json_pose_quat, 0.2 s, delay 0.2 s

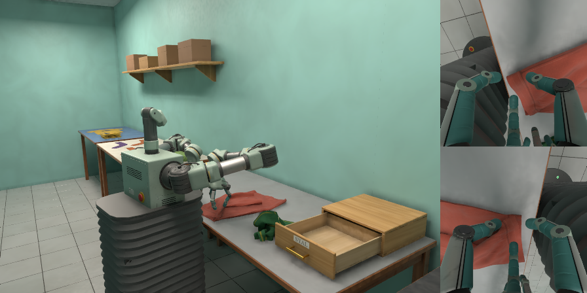R 312 -105 89, 0 1 -100, -82 57 0, 49, tips 0 -32 146, 28 16 147, -28 17 147. L 311 87 88, 0 0 -100, 98 18 0, 50, tips 0 33 147, 28 -16 147, -29 -16 147. Base. Camera -641 -1302 691, 62 76 -20, 77 -64 -3
{"right": {"position": [0.312, -0.105, 0.089], "rotation": [0.002, -0.465, 0.885, 0.002], "gripper": 0.049, "thumb": [0.000, -0.032, 0.146], "index": [0.028, 0.016, 0.147], "middle": [-0.028, 0.017, 0.147]}, "left": {"position": [0.311, 0.087, 0.088], "rotation": [0.000, -0.640, -0.769, 0.000], "gripper": 0.050, "thumb": [0.000, 0.033, 0.147], "index": [0.028, -0.016, 0.147], "middle": [-0.029, -0.016, 0.147]}, "base": [0.000, 0.000, 0.000]}

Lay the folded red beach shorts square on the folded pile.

{"right": {"position": [0.312, -0.099, 0.064], "rotation": [0.001, -0.338, 0.941, 0.000], "middle": [-0.028, 0.016, 0.147]}, "left": {"position": [0.305, 0.074, 0.064], "rotation": [-0.001, -0.495, -0.869, -0.001], "gripper": 0.048, "thumb": [0.000, 0.032, 0.147], "index": [0.028, -0.017, 0.147], "middle": [-0.028, -0.016, 0.147]}}
